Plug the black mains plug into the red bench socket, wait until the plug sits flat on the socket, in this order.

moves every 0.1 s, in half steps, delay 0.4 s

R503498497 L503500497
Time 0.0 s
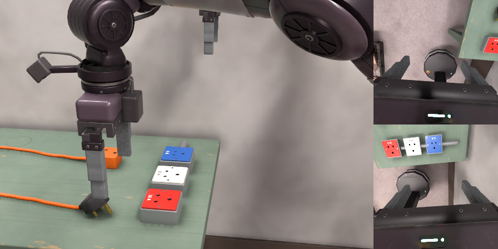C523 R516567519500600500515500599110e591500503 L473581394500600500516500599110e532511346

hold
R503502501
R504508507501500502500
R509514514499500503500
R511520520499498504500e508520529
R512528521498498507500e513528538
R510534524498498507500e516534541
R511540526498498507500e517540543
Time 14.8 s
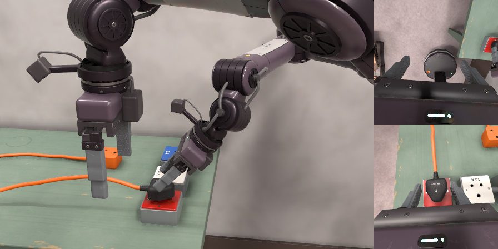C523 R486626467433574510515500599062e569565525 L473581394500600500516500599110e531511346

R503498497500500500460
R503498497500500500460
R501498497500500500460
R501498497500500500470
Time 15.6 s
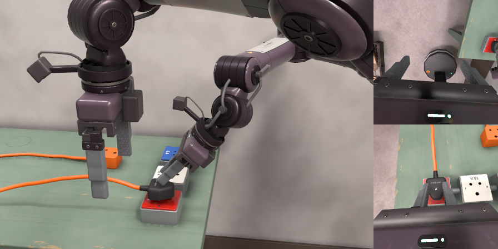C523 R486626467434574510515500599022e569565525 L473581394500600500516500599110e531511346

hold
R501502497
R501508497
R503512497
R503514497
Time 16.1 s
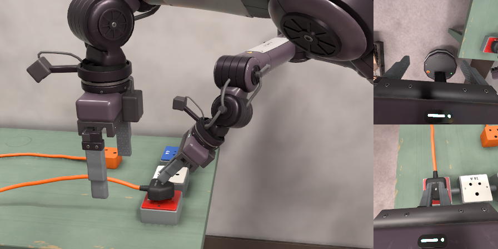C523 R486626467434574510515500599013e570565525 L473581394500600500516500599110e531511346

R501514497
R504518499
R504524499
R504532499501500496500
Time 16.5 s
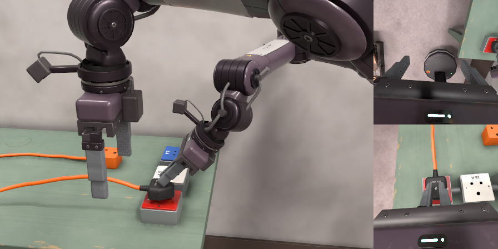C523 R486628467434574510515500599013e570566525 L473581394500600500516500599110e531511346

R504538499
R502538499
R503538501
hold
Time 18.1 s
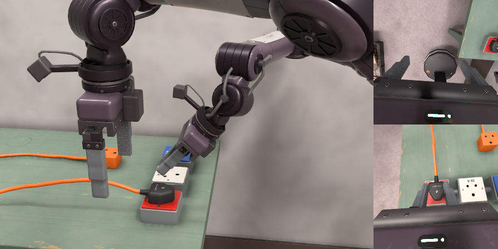C523 R486617467433574510515500599039e568562525 L473581394500600500516500599110e532511346

hold
hold
L503500497
hold
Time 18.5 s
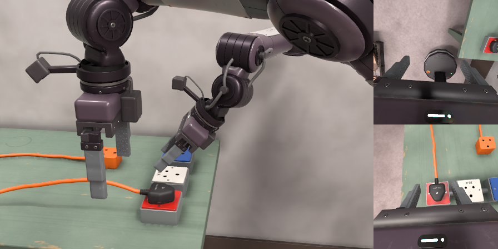C523 R486615467434574510515500599066e568561525 L473581394500600500516500599110e531511346

hold
hold
hold
R501498497
R499498498
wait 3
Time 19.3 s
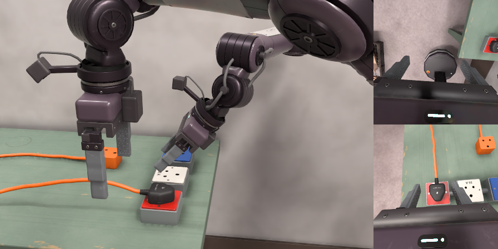C523 R486615467434574510515500599066e568561524 L473581394500600500516500599110e531511346

hold
hold
hold
hold
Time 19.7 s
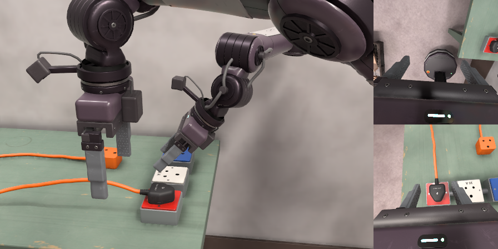C523 R486615467434574510515500599066e568561524 L473581394500600500516500599110e531511346

hold
hold
hold
hold
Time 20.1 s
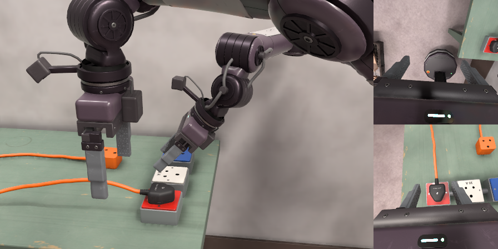C523 R486615467434574510515500599066e568561524 L473581394500600500516500599110e531511346

hold
hold
hold
hold
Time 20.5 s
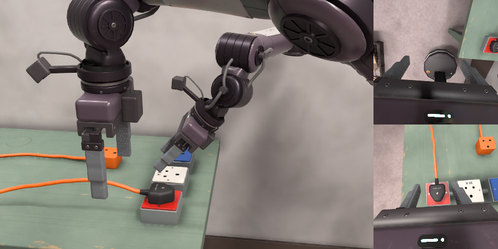C523 R486615467434574510515500599066e568561524 L473581394500600500516500599110e531511346

hold
hold
hold
hold
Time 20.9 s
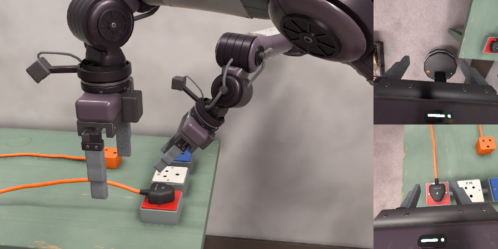C523 R486615467434574510515500599066e568561524 L473581394500600500516500599110e531511346

done
